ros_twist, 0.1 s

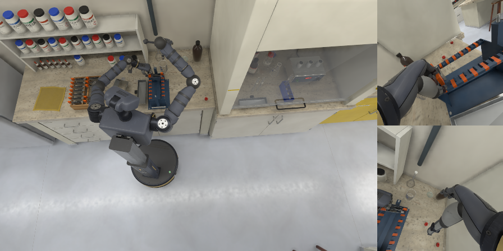R 599 -118 478, 0 0 -100, 100 0 0, 96, tips 15 -12 123, 21 106 124, 4 106 125, -13 107 122, -28 104 102. L 575 44 161, -10 -25 -96, -21 95 -22, 7, tips 17 -31 124, 15 -61 126, 6 -44 67, -10 -42 60, -22 -40 54. Base. Camera -382 -475 1690, 35 7 -93, 18 -98 -1

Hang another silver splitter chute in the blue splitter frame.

right_twist: {linear: {x: 0.000, y: 0.000, z: 0.000}, angular: {x: 0.00, y: 0.00, z: 0.00}}
right_gripper: {position: 0.096}
right_thumb: {thumb_x: 0.000, thumb_y: 0.000, thumb_z: 0.000}
right_index: {index_x: 0.000, index_y: 0.000, index_z: 0.000}
right_middle: {middle_x: 0.000, middle_y: 0.000, middle_z: 0.000}
right_ring: {ring_x: 0.000, ring_y: 0.000, ring_z: 0.000}
right_little: {little_x: 0.000, little_y: 0.000, little_z: 0.000}
left_twist: {linear: {x: 0.018, y: 0.002, z: -0.001}, angular: {x: 0.15, y: -0.04, z: -0.10}}
left_gripper: {position: 0.000}
left_thumb: {thumb_x: 0.000, thumb_y: 0.000, thumb_z: 0.000}
left_index: {index_x: 0.000, index_y: 0.000, index_z: 0.000}
left_middle: {middle_x: 0.000, middle_y: 0.000, middle_z: 0.000}
left_ring: {ring_x: 0.000, ring_y: 0.000, ring_z: 0.000}
left_little: {little_x: 0.000, little_y: 0.000, little_z: 0.000}
cmd_vel: {linear: {x: 0.000, y: 0.000}, angular: {z: 0.00}}
